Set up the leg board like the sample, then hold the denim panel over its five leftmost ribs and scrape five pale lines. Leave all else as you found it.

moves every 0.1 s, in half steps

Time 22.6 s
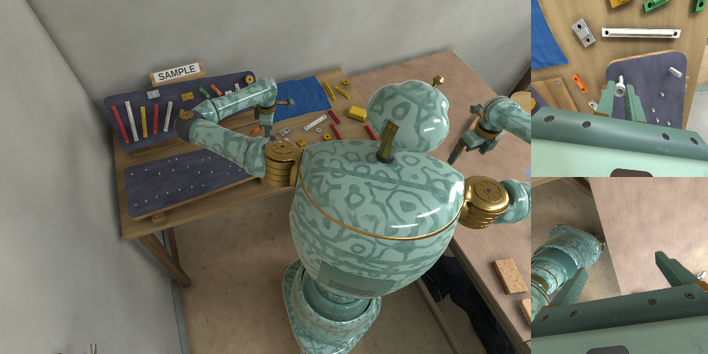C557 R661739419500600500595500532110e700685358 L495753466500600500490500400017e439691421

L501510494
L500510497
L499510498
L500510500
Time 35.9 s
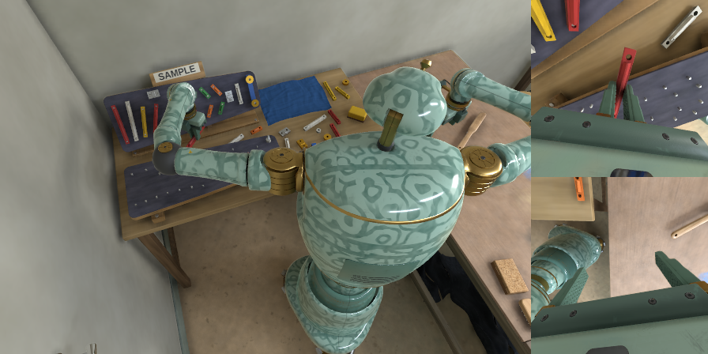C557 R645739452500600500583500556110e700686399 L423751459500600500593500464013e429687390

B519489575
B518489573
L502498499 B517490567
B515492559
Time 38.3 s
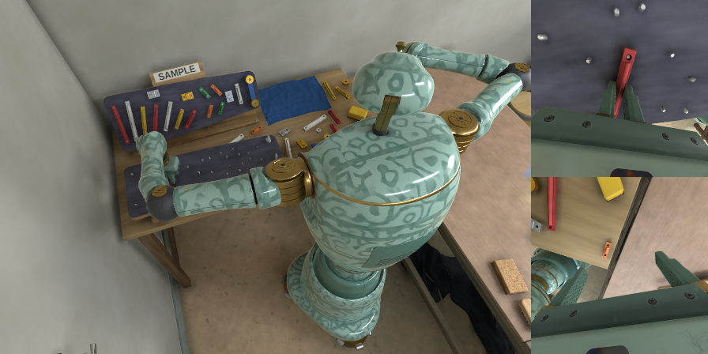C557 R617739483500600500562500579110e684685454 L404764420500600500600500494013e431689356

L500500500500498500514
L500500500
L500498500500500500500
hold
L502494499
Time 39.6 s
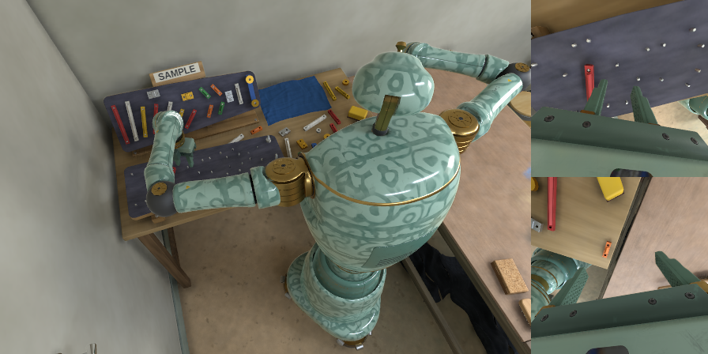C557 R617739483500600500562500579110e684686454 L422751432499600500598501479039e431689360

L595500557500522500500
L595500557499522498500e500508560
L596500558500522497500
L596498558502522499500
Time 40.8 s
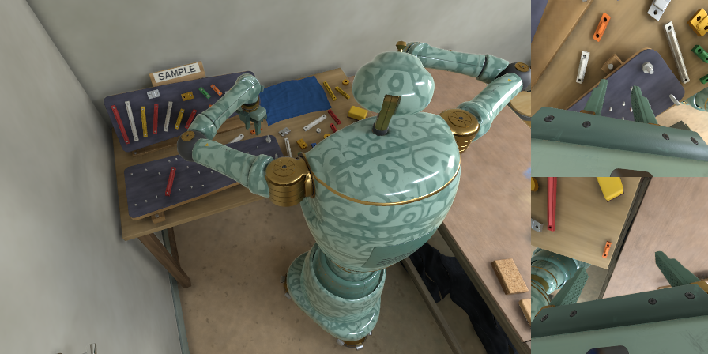C557 R617739483500600500562500579110e684685454 L483751469500600500576500435039e443696409

L595498557502522499500
L592500556502522499500
L584508552502524499500
L574518545502522499500
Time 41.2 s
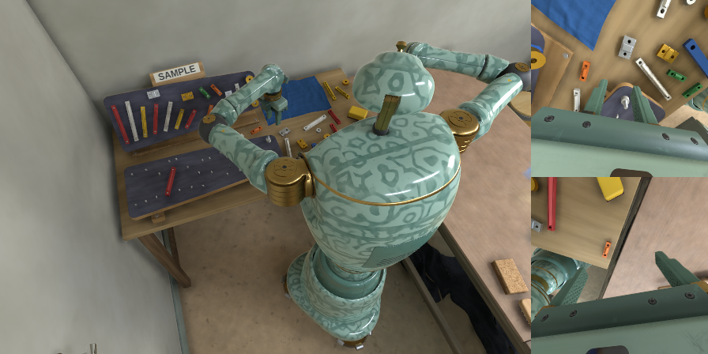C557 R617739483500600500562500579110e684685454 L502751481500600499564499423039e457697425

L555542534503514500500
L537564522
L518568511
L504556502
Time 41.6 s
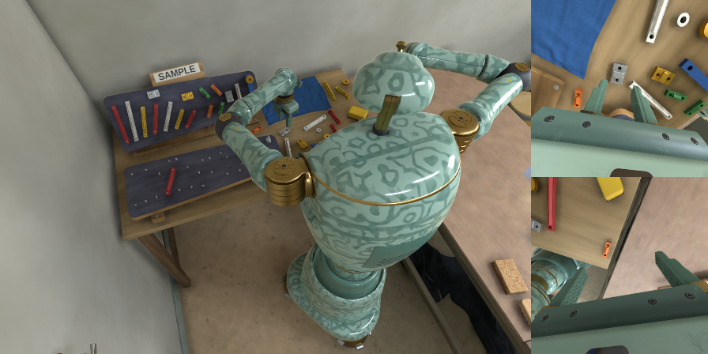C557 R617739483500600500562500579110e684685454 L512763487500600500559500419039e466704430

L499532498
L499510498500500500500
hold
hold
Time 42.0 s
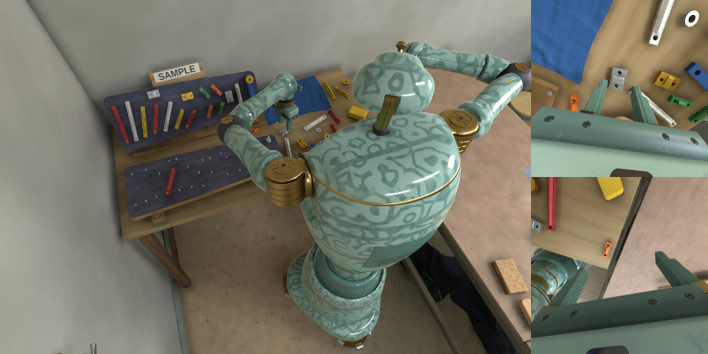C557 R617739483500600500562500579110e684685454 L512767487500600500559500419039e467707430

L498514501500500500504
L500530503
L501538504
L502536503
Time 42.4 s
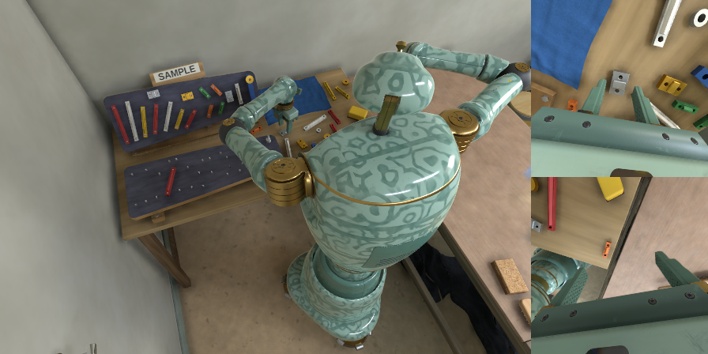C557 R617739483500600500562500579110e684685454 L511772488500600500559500419043e469710430

L502532499
L499526498
L499516498
hold
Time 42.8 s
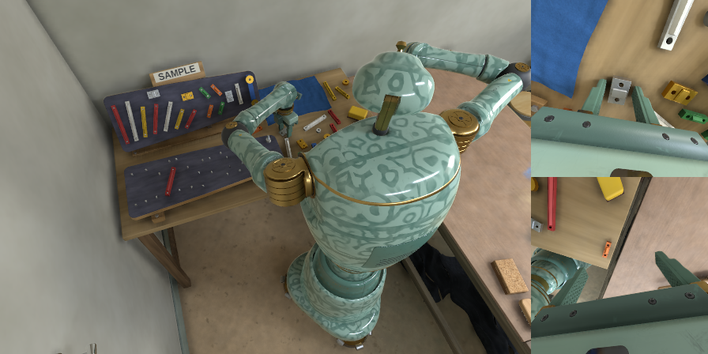C557 R617739483500600500562500579110e684685454 L511778488500600500559500419043e470713429

hold
L502498499501500502460
L500498500501500502460
L500498500500500500466
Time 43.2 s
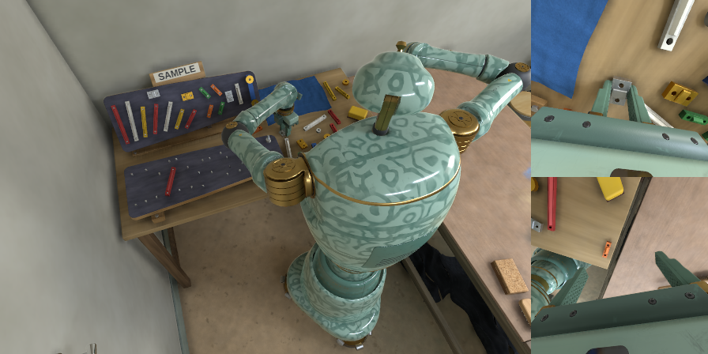C557 R617739483500600500562500579110e684685454 L512778488499600500559501419027e470713429

hold
hold
hold
L502472499
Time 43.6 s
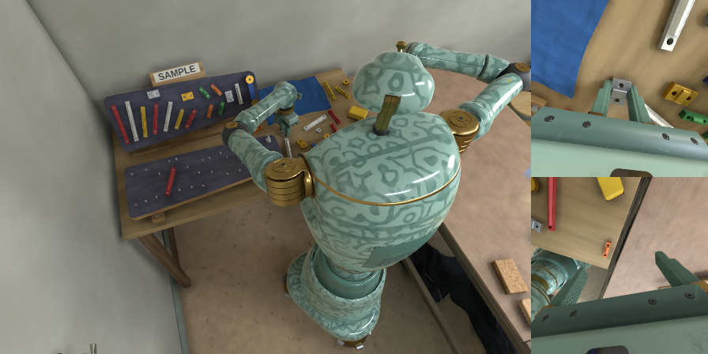C557 R617739483500600500562500579110e684685454 L512778488499600500559500419027e470713429

L499442498
L496420498
L492414496
L473420490500502500500
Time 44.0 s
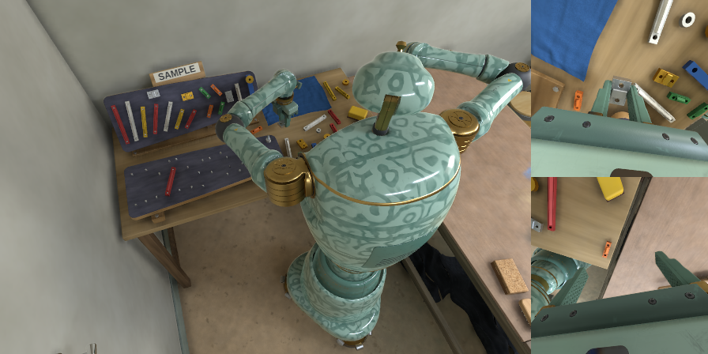C557 R617739483500600500562500579110e684685454 L510761487499600501559501419027e466705430

L448434481500504500500
L422458469500506500500
L404482462499510498500
L396496458499510498500
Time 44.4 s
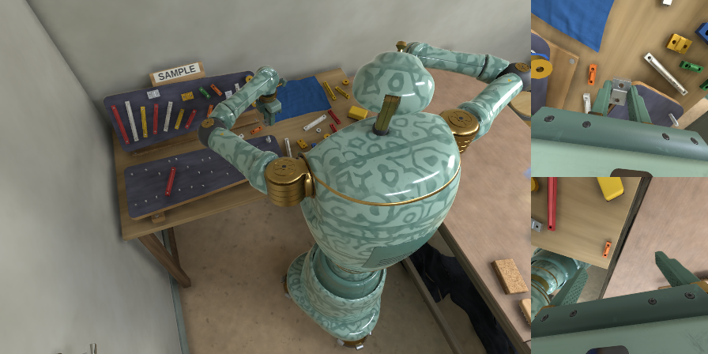C557 R617739483500600500562500579110e684685454 L493754481500600501554500416027e454699422

L394498459498510501500
L396498458498510501500
L397500459500508500500
L396500461500508500500
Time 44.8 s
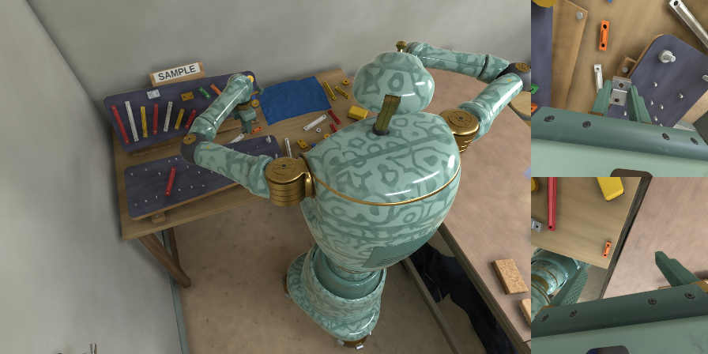C557 R617739483500600500562500579110e684685454 L473754473500600501549500413027e443699407

L394498459498508501500
L396498458498508501500
L397498459501510502500
L397498459501510502500
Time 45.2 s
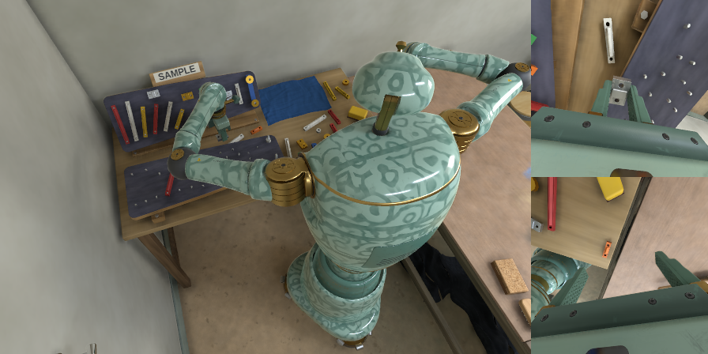C557 R617739483500600500562500579110e684685454 L448754463500600500542500409027e436698393

L397498459500508500500
L397500459500508500500
L396498461501508502500
L394498459500508503500
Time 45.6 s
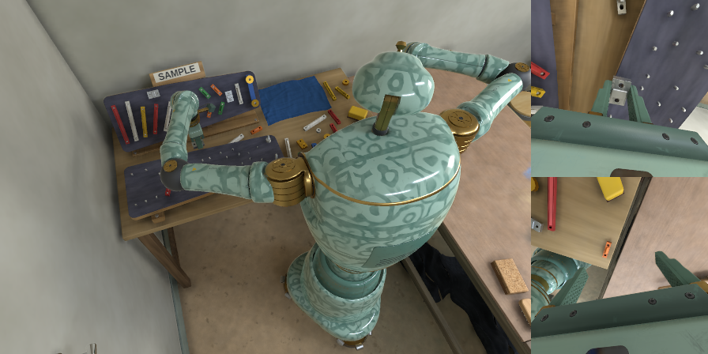C557 R617739483500600500562500579110e684685454 L426754455500600500537500407027e433697383

L396498458498510501500
L400498460500510500500
L405504463501508502500
L434518475501506502500
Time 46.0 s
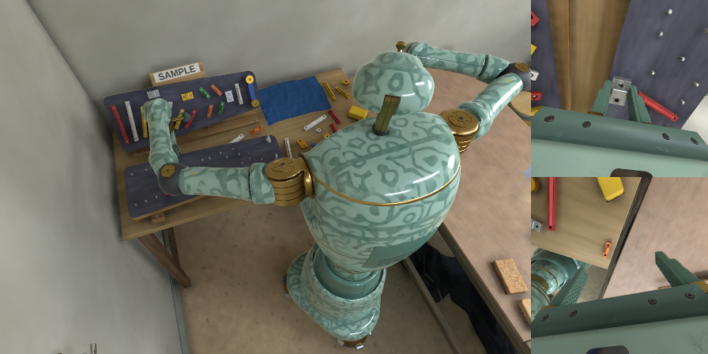C557 R617739483500600500562500579110e684685454 L405755446501600500530500405027e432697379

L465532486
L489524496
hold
hold
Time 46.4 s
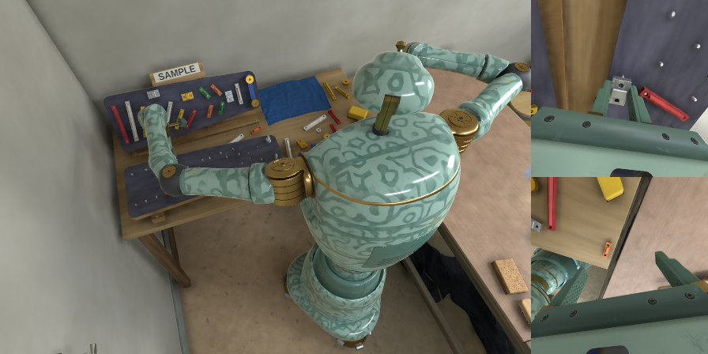C557 R617739483500600500562500579110e684685454 L402759446500600500530500404027e432699380

hold
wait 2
L503498500
hold
hold
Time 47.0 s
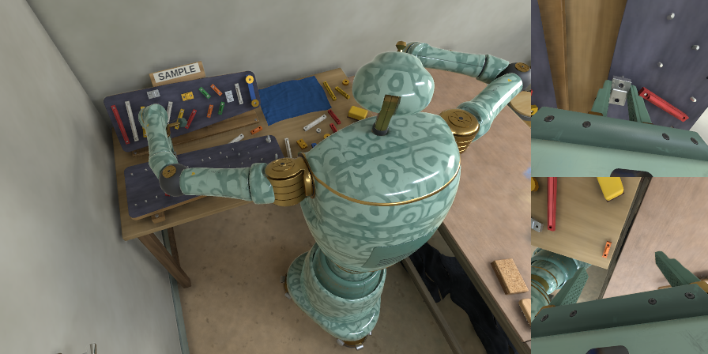C557 R617739483500600500562500579110e684685454 L403759446500600500530500404027e432699380

hold
L502504499
L503510498
L502514496
L500514497
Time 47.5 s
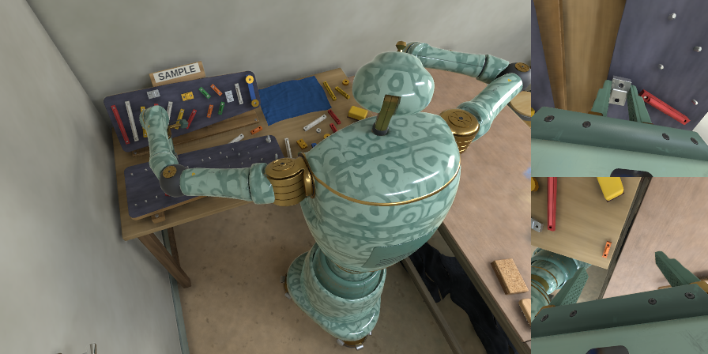C557 R617739483500600500562500579110e684685454 L403761445500600500530500404027e432699379

L500514497
L500512500
L500508500
hold
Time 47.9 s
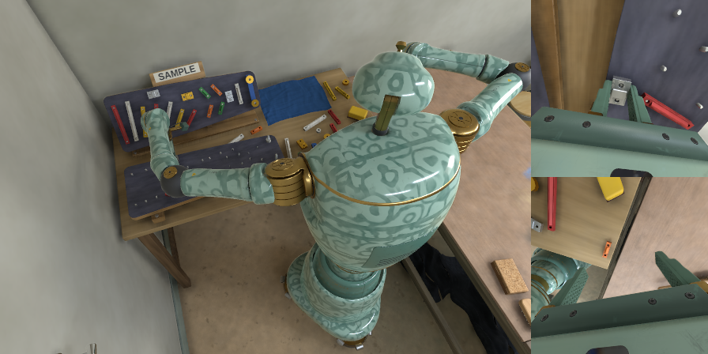C557 R617739483500600500562500579110e684685454 L403764445500600500530500405027e433700380

hold
L500500500500500500513
hold
hold
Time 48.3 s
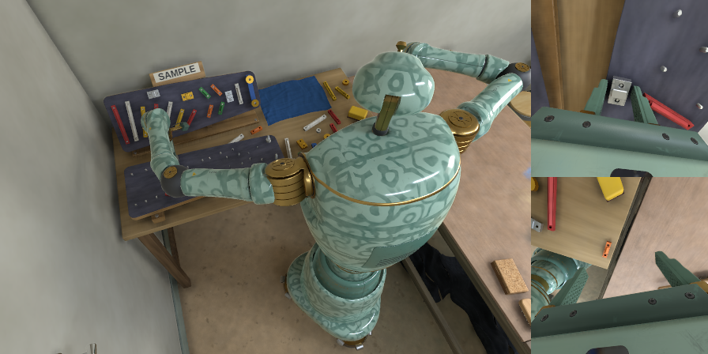C557 R617739483500600500562500579110e684685454 L403764445500600500530500404040e433700380

hold
L504486499
L510462503
L528456514500496500491
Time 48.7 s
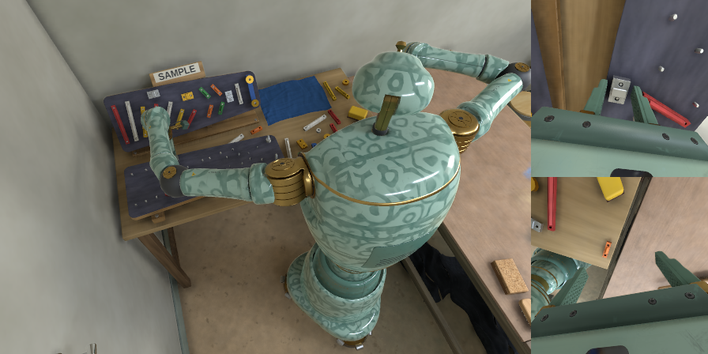C557 R617739483500600500562500579110e684685454 L404761446500600500530500405040e432699379

L556468531500488500500
L578486544500482500500
L588494551500480500500
L591500552500480500500e507500540
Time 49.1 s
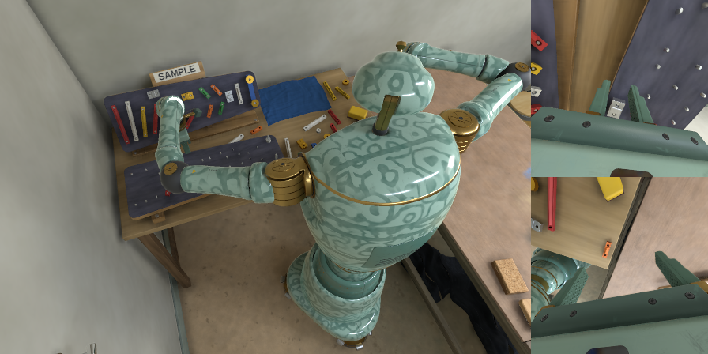C557 R617739483500600500562500579110e684685454 L419756454500600500541501409031e433699383

L594500552499480498500
L594498552499480498500
L594498552500480500500
L594500552500480500500
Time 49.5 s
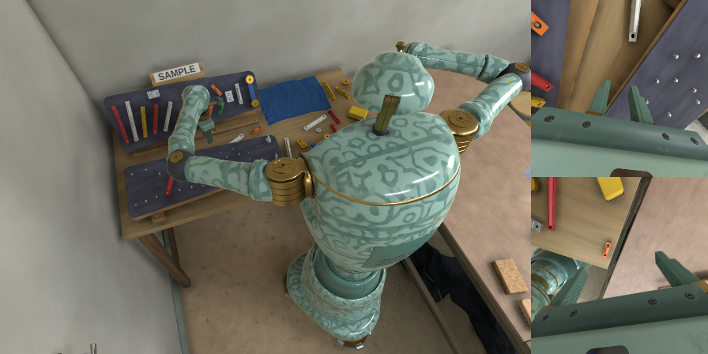C557 R617739483500600500562500579110e684686454 L438756466499600500554500416031e436699393

L594500549500480497500
L585510547500480497500
L570526540500484500500
L549542526500490500500
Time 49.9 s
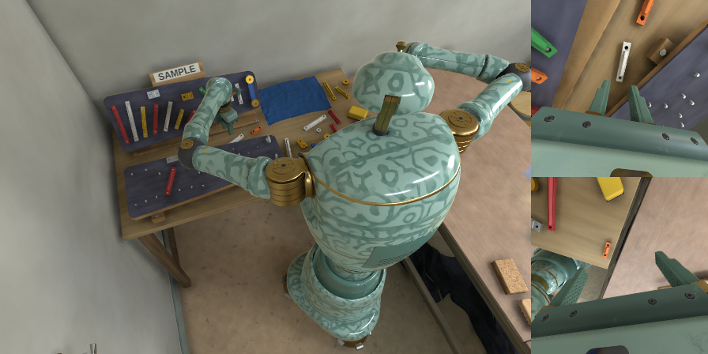C557 R617739483500600500562500579110e684685454 L456759476500600500565500424031e442701405

L524548512
L506536501
L500518497
hold
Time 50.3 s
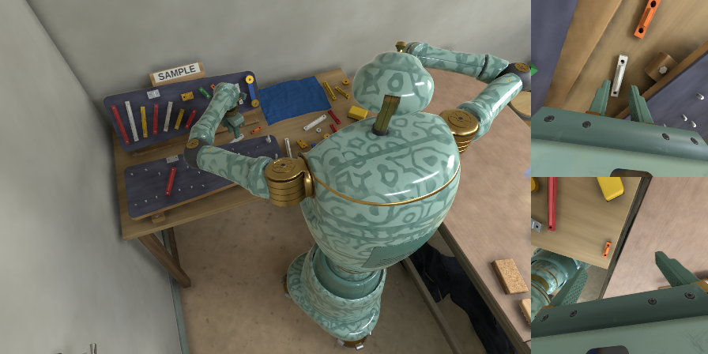C557 R617739483500600500562500579110e684686454 L460767477500600500566500425031e444705407

L500498500
hold
L499508498
L496522498
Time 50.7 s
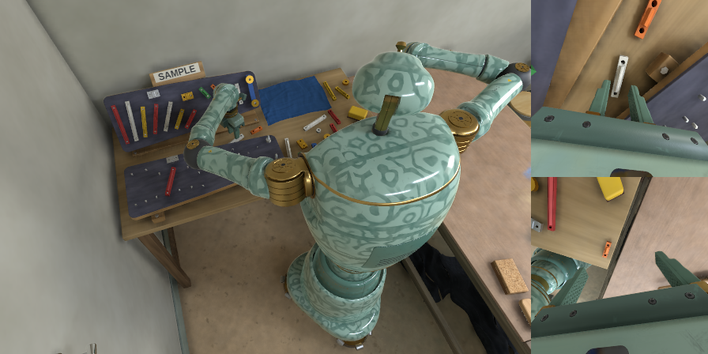C557 R617739483500600500562500579110e684685454 L459768477500600500566500425031e444706407

L495534496501498502500
L496536498501498502500
L499536498
L500530500
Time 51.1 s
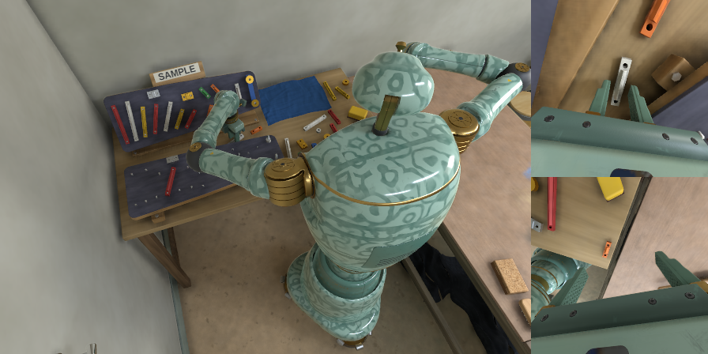C557 R617739483500600500562500579110e684686454 L459776477500600500567500425031e445709407

L499522498
hold
hold
hold
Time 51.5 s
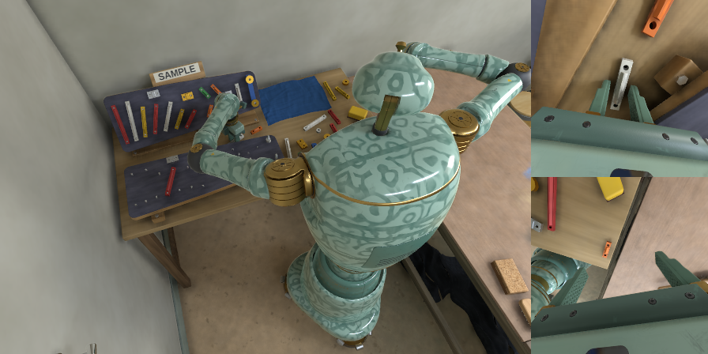C557 R617739483500600500562500579110e684686454 L458778477500600500567500425031e446711406

L500498500500500500469
hold
hold
hold
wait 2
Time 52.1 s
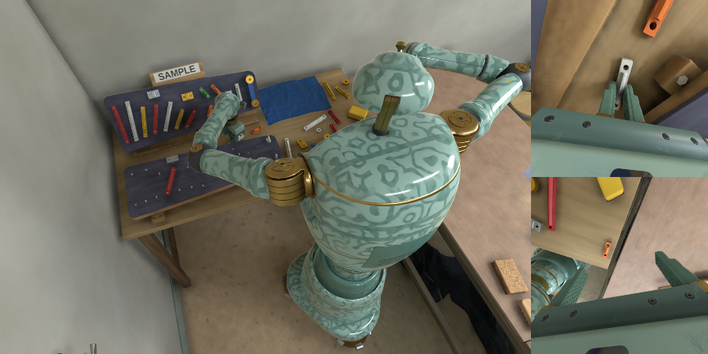C557 R617739483500600500562500579110e684686454 L458778477500600500567500425013e446711407

L502474499
L502446499
L502424499
L504418495
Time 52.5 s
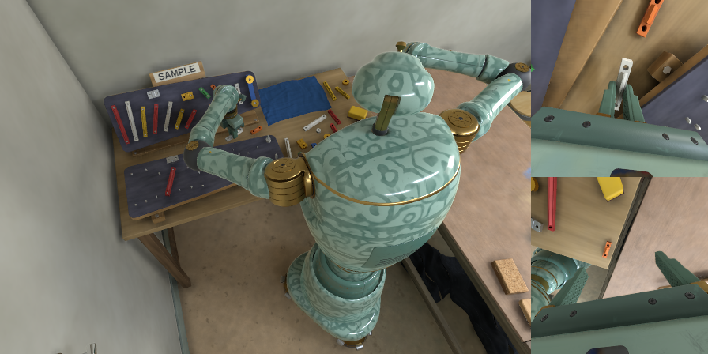C557 R617739483500600500562500579110e684686454 L459766477499600501567501425013e444706406

L512426486499496498500
L520440477499490498500
L522462476498478501500
L522480479498468501500
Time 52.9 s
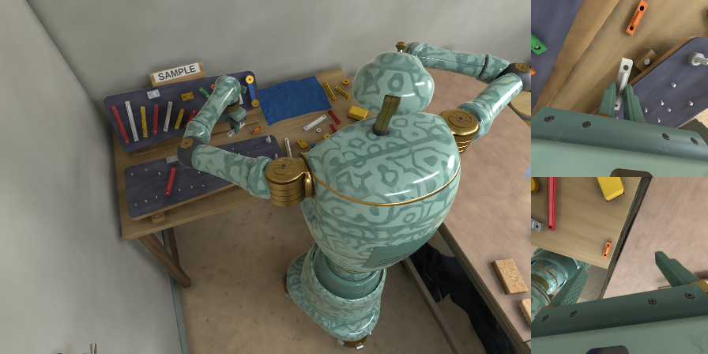C557 R617739483500600500562500579110e684686454 L463755473499600500575501434013e441700404

L522490479499464498500
L524492475499462498500
L527496472500462500500
L530498470500464500500
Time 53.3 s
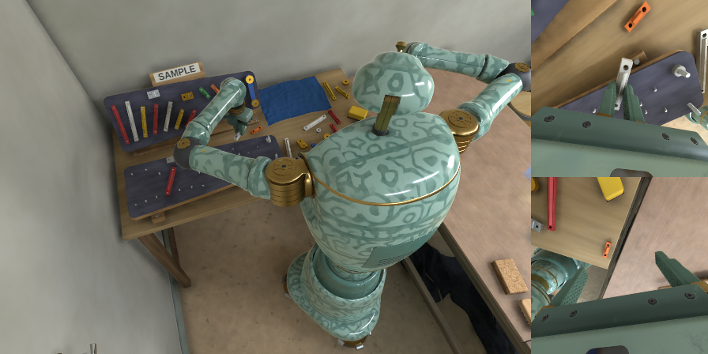C557 R617739483500600500562500579110e684686454 L468754467499600500590501457013e439697401

L532498469499464498500
L530498467499462498500
L530500467500462500500
L532500469500464500500
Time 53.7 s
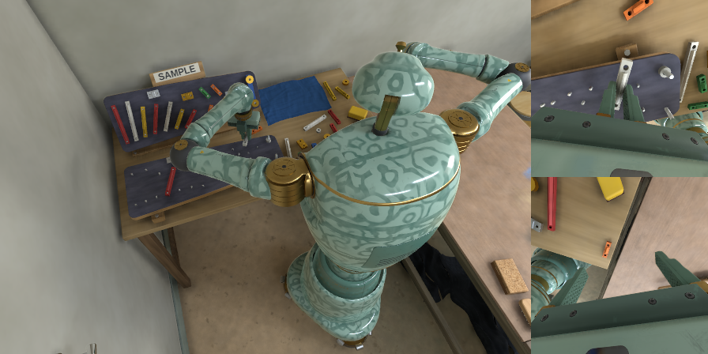C557 R617739483500600500562500579110e684686454 L474754462499600500598501480013e438696399

L532498469499464498500
L530498467499462498500
L530498467500462500500
L530500470500464500500
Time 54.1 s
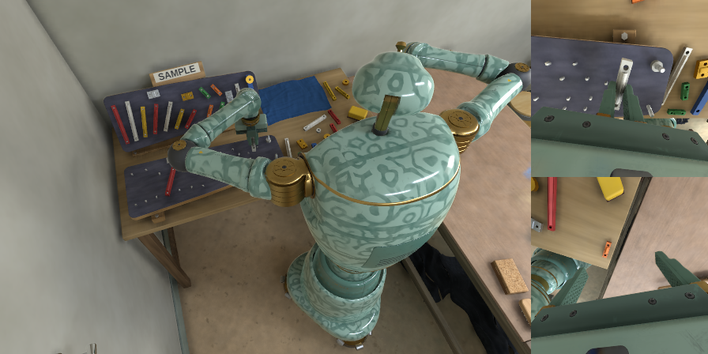C557 R617739483500600500562500579110e684686454 L481754454499600501599500511013e437694397

L526500475499464498500
L520504480499466498500
L515520484500478500500
L512532486
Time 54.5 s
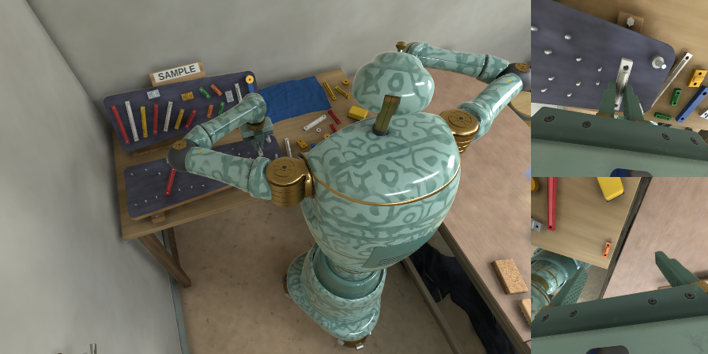C557 R617739483500600500562500579110e684685454 L486757450500600500595500530013e437694397

L508524491
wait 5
L499500498
hold
hold
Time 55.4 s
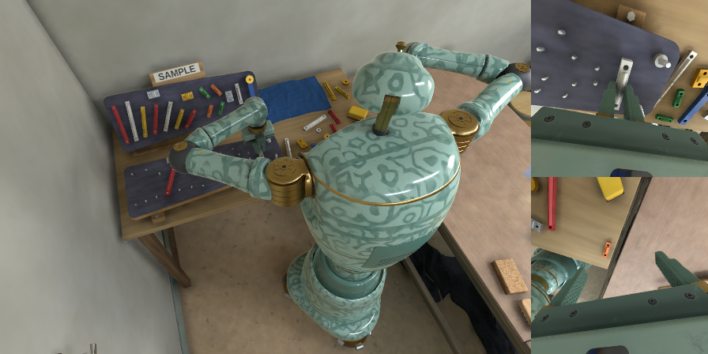C557 R617739483500600500562500579110e684686454 L486759449500600500595500530013e437696397

L499498498
hold
L500500500
L500506500
L500512500
L500516500
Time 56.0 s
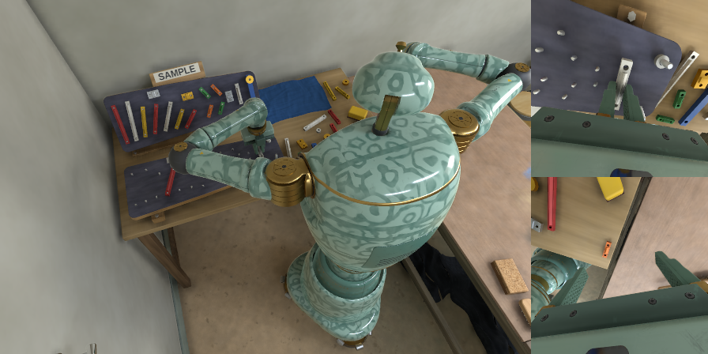C557 R617739483500600500562500579110e684686454 L486760449500600500595500530013e437697397

L500516500
L502516499
L499516498
hold
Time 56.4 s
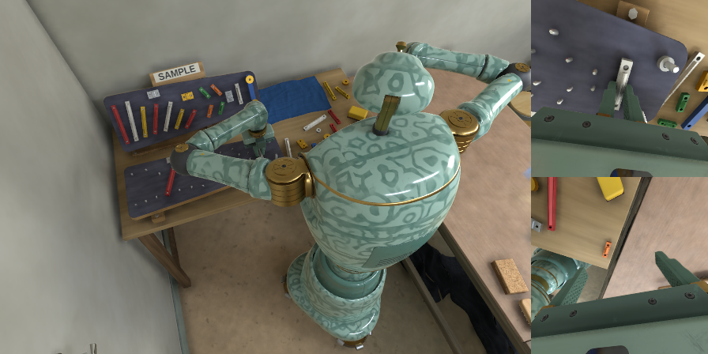C557 R617739483500600500562500579110e684686454 L486764449500600500595500530013e437698397

L499502498
hold
hold
L500500500
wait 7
L500500500500500500514
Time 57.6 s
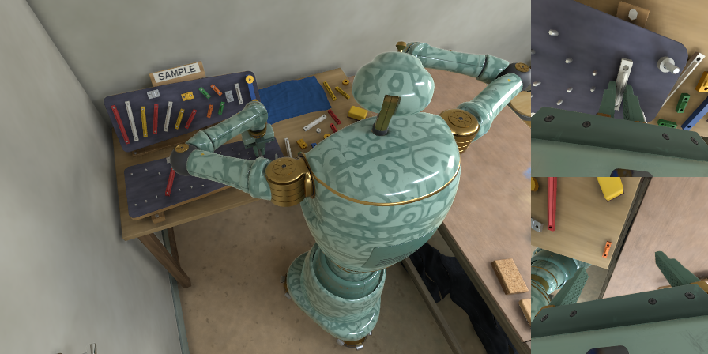C557 R617739483500600500562500579110e684686454 L486764449500600500595500530013e437698397

hold
hold
hold
L502492499
L503470500
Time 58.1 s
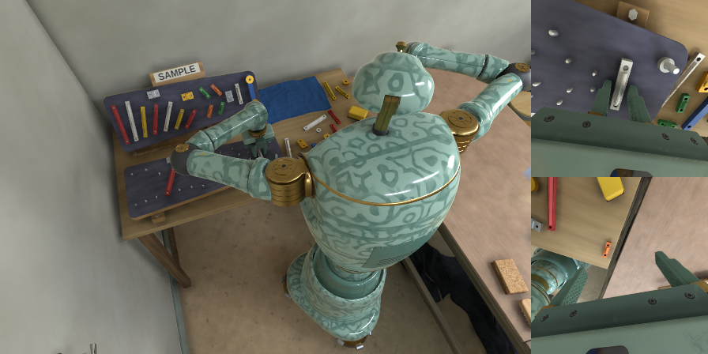C557 R617739483500600500562500579110e684686454 L486763449500600500595500530027e437698397

L509452506500502500504
L530452517500508500500
L553464530500516500500
L572482546500524500500
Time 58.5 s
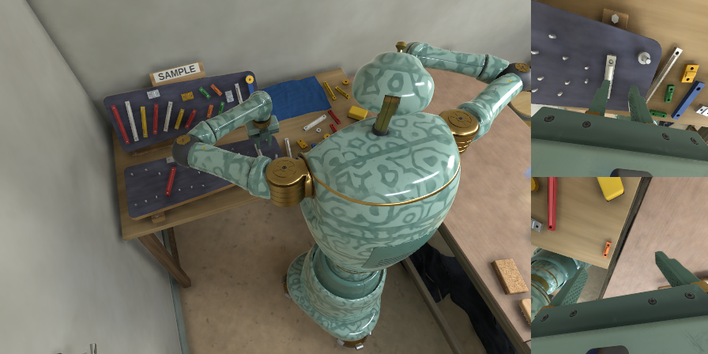C557 R617739483500600500562500579110e684685454 L492754453500600500597500524031e440694403

L586494555500530500500
L593500558500530500500
L595500557500530500500
L596500558502530499500
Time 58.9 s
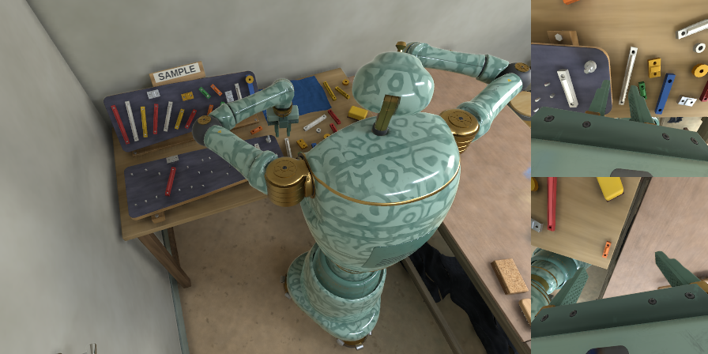C557 R617739483500600500562500579110e684686454 L511754465499600500600501503031e454695422

L596498558502530499500
L594498559502530499500e588516561
L593500558502530499500
L588504554502532499500
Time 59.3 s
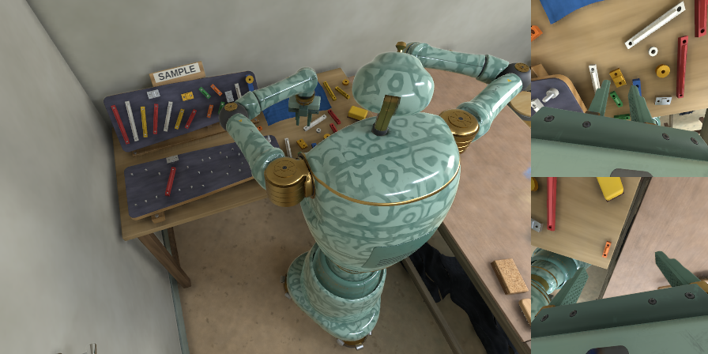C557 R617739483500600500562500579110e684686454 L529754477500600500599500483031e473697436

L577510550502530499500
L562532539502520499500
L546552528502510499500
L524558515
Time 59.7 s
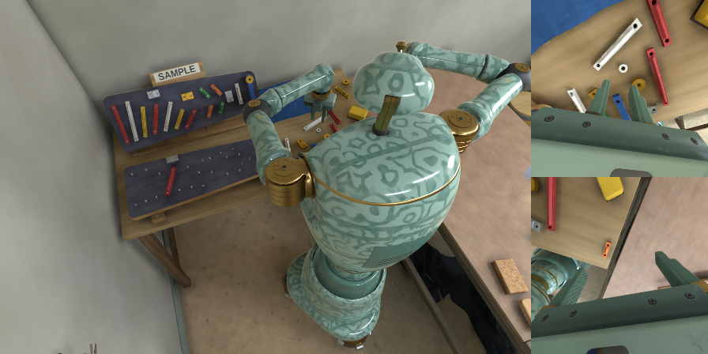C557 R617739483500600500562500579110e684686454 L545760487500600499594500465031e489702441

L506552505
L500530500
hold
hold
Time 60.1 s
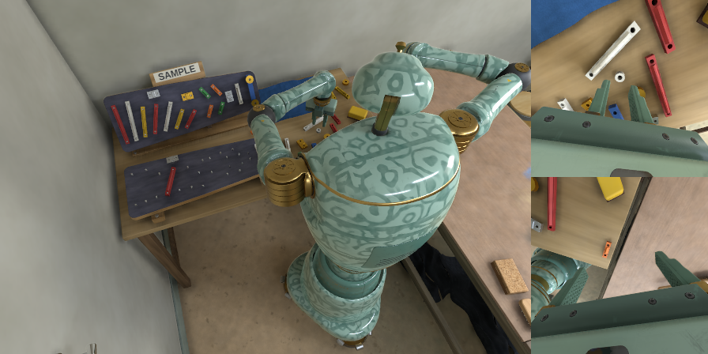C557 R617739483500600500562500579110e684686454 L546767487500600500594500465031e491706441

hold
L498516501500500500504
L501532502
L501540502501500502500
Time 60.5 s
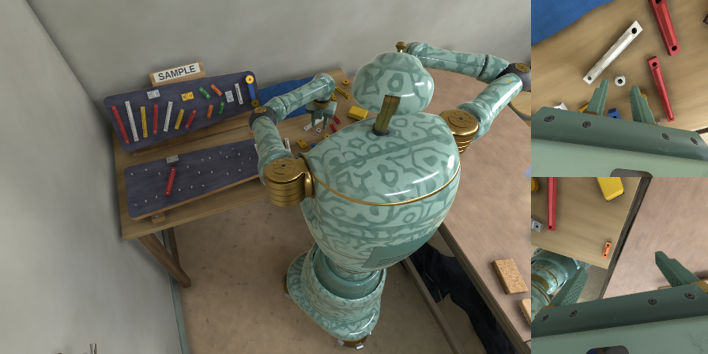C557 R617739483500600500562500579110e684686454 L546771488500600500594500465035e492708440

L500538500
L500532500
L502526499
L502516499
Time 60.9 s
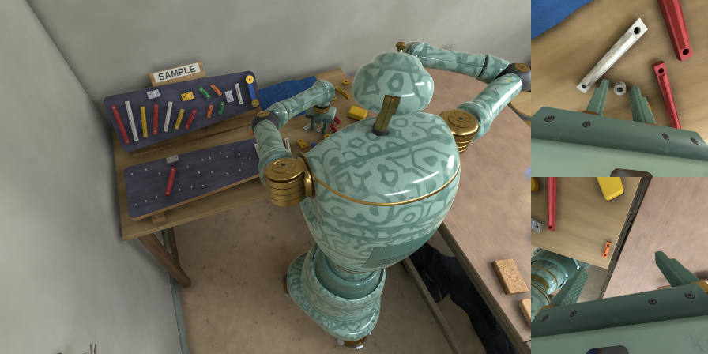C557 R617739483500600500562500579110e684686454 L546778488499600500594501465035e494712439

L500504500
hold
L499498498500500500465
hold
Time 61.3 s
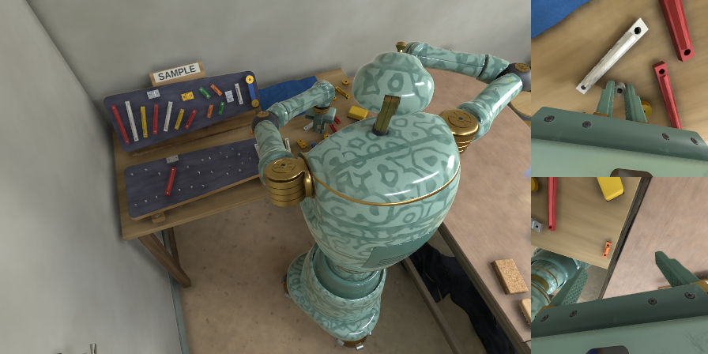C557 R617739483500600500562500579110e684686454 L546778488499600500594501465018e494713439

hold
hold
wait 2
L500472500
L500442500
